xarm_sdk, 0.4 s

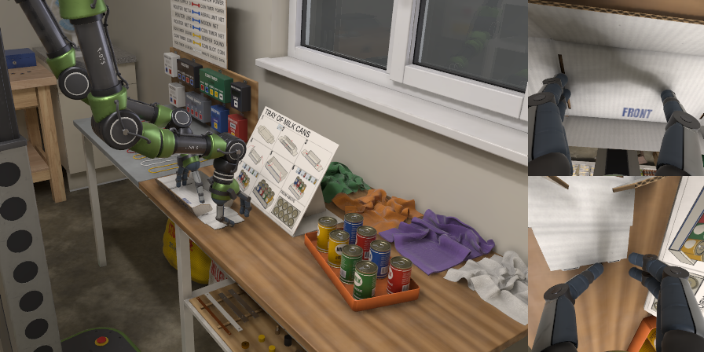R 470 -259 827, 41 0 -91, 91 0 41, 35, tips 0 -26 145, 12 26 147, -12 26 147. L 475 2 816, 1 1 -100, -10 -100 -1, 126, tips 0 75 145, 12 -74 147, -12 -73 147. Base. Camera -440 -1438 1638, 59 69 -41, 76 -65 1
right.set_servo_cartesian([470.0, -259.4, 826.7, 155.9, 0.0, 90.1])
right.set_gripper_position(235)
right.move_thumb(0.0, -26.4, 145.2)
right.move_index(11.5, 25.6, 146.7)
right.move_middle(-11.5, 25.6, 146.7)
left.set_servo_cartesian([475.0, 1.6, 815.6, -179.6, -0.7, -5.7])
left.set_gripper_position(850)
left.move_thumb(0.0, 74.7, 145.3)
left.move_index(11.5, -73.6, 146.7)
left.move_middle(-11.5, -73.0, 146.9)
base.move(0.0, 0.0, 0.0)

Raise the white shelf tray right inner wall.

right.set_servo_cartesian([472.0, -253.1, 853.8, 155.2, -8.3, 90.2])
right.set_gripper_position(246)
right.move_thumb(0.0, -27.9, 145.6)
right.move_index(11.5, 25.9, 146.8)
right.move_middle(-11.5, 25.9, 146.8)
left.set_servo_cartesian([468.3, 3.5, 798.4, -179.0, 0.1, -6.0])
left.set_gripper_position(779)
left.move_thumb(0.0, 63.9, 149.5)
left.move_index(11.5, -68.6, 148.7)
left.move_middle(-11.5, -56.1, 151.9)
base.move(0.0, -0.1, 0.0)
